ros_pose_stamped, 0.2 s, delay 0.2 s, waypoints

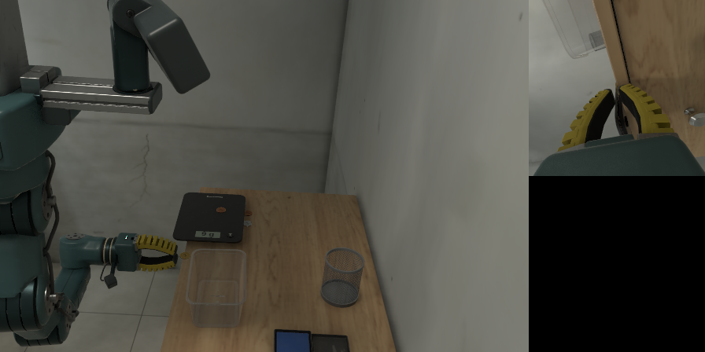R 175 333 2, 100 3 0, 0 0 -100, 11. Base. Camera 386 -644 775, -1 87 -49, 100 4 5
pose: {position: {x: 0.1748, y: 0.3326, z: 0.0024}, orientation: {x: -0.507, y: 0.493, z: -0.492, w: 0.507}}
gripper: {position: 0.0108}
base: {forward: 0.0000, left: 0.0000, turn_left: 0.000}

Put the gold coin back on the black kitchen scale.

pose: {position: {x: 0.1847, y: 0.3321, z: 0.0023}, orientation: {x: -0.509, y: 0.494, z: -0.491, w: 0.506}}
gripper: {position: 0.0105}
base: {forward: 0.0001, left: 0.0001, turn_left: 0.000}
